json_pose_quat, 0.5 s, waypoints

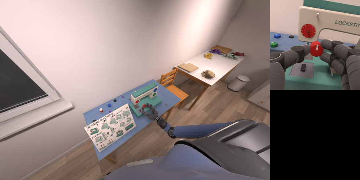R 624 -325 914, 95 27 -14, 28 -96 8, 19, tips 0 -21 176, 15 21 178, -15 21 177. Base. Head -20 45. Camera 129 -37 1745, 66 -24 -71, -34 -94 0
{"arm": {"position": [0.624, -0.325, 0.914], "rotation": [0.063, -0.744, -0.135, -0.652], "gripper": 0.019, "thumb": [0.000, -0.021, 0.176], "index": [0.015, 0.021, 0.178], "middle": [-0.015, 0.021, 0.177]}, "base": [0.000, 0.000, 0.000], "head": [-0.349, 0.784]}

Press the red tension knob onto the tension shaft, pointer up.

{"arm": {"position": [0.651, -0.288, 0.914], "rotation": [0.067, -0.693, -0.123, -0.707], "gripper": 0.004, "thumb": [0.000, 0.001, 0.166], "index": [0.015, 0.002, 0.170], "middle": [-0.015, 0.004, 0.171]}}
